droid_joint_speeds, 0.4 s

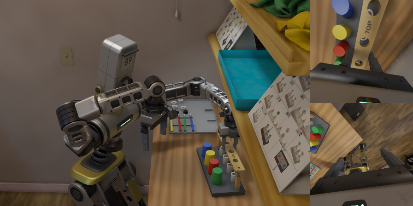R joints 153 33 -118 91 -40 101 -130, 367 -167 1230, 0 0 -100, 0 -100 0, 110. L joints 101 50 -97 86 -84 92 -18, 499 284 980, 0 1 -100, 81 59 1, 43. Torso joints 387. Base. Camera 935 -1092 1932, -47 76 -46, 85 52 -1

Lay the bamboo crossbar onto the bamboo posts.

[0.00, 0.00, 0.00, 0.00, 0.00, 0.00, 0.00, 0.00, -0.03, 0.00, -0.01, 0.00, -0.02, -0.04, 0.02, 0.66, 0.000, 0.000, 0.000, 0.000]
